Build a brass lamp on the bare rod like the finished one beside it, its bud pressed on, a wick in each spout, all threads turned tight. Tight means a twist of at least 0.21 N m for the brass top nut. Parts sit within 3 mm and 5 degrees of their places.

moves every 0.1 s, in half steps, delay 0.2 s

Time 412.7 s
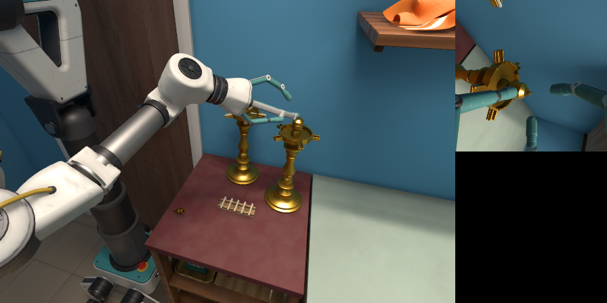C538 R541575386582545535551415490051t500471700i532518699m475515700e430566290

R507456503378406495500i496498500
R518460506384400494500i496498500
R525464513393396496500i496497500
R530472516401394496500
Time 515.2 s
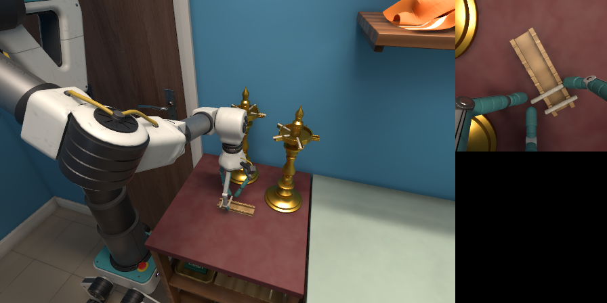C538 R506658389500600501402501479042t500487700i548528699m489507699e458553317

R492498483
hold
hold
R498498500
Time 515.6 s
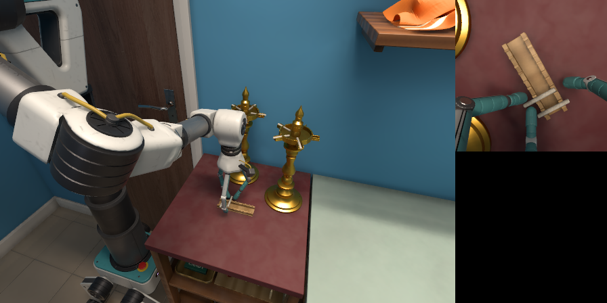C538 R505658387500600501402501479042t500487700i548528699m489507699e457553314

hold
hold
Rt500503500m503498500
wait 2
Rt500504500m503498500
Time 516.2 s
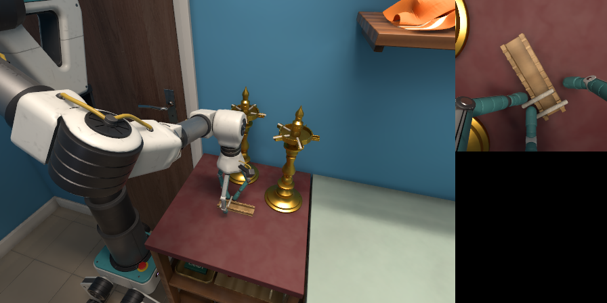C538 R504658386500600501402501479040t500489700i548528699m490506700e457553314

Rm503498500
Rt500504500m504498500
Rt500504499m504497499
Rt500505499m504496499
